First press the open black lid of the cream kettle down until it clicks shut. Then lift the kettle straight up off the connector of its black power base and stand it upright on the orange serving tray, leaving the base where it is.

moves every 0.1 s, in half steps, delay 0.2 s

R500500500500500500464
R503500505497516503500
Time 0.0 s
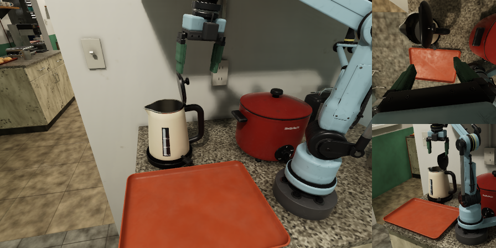C530 R509535382487599506591509539094

R505500512492542508500
R509500519486568513500
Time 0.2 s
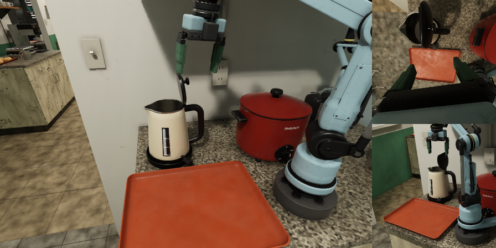C530 R509535382487599506591509539094

R512500522483586516500
R516502523478594519500
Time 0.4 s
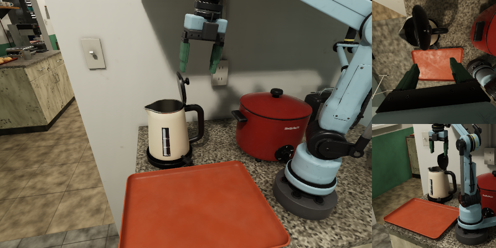C530 R509535384485599504597514522070

R518502524476596518500
R518502524472594517500
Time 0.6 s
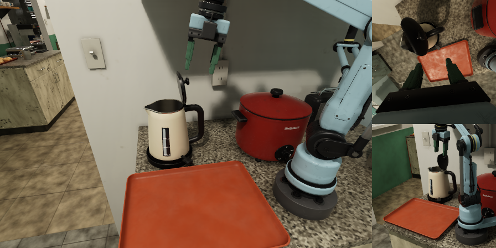C530 R511535386480598504597520490058

R519502522470594517500
R519502520467594516500
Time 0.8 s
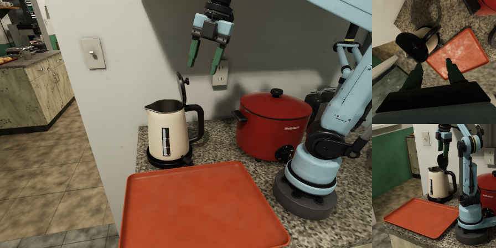C530 R513535388475597502587524457058

R521502520465594513500
R521502522461592512500
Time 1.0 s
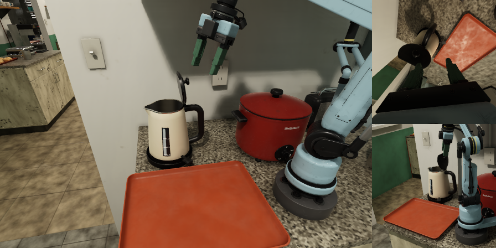C530 R514536390471596501573523435058

R521504522459592513500
R519504520457590513500
